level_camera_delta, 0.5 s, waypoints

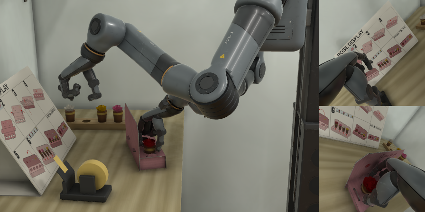R -35 552 1369, -11 99 -9, -73 -2 69, 30, tips 16 14 124, 26 78 125, 6 44 73, -13 41 65. L -221 382 1266, 8 100 -2, 97 -8 -24, 28, tips 18 -16 108, 27 -77 109, 6 -44 75, -13 -40 67. Base. Camera 618, 0 30 95, 100 1 0

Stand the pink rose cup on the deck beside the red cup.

R500430524500500500499t500500500i500501500m500500502r500500501 L500500500500500500501t500500500i500500500m500500501r500500500 B500500500
